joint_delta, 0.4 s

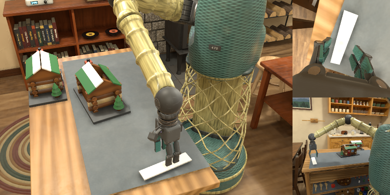R joints 115 13 48 81 124 62 88, 847 -4 84, 0 0 -100, -62 -78 0, 64. Torso joints 598. Base. Camera 1559 239 851, -75 -34 -57, -41 91 -1

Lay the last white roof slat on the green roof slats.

R476496489500484471508500 B500500500
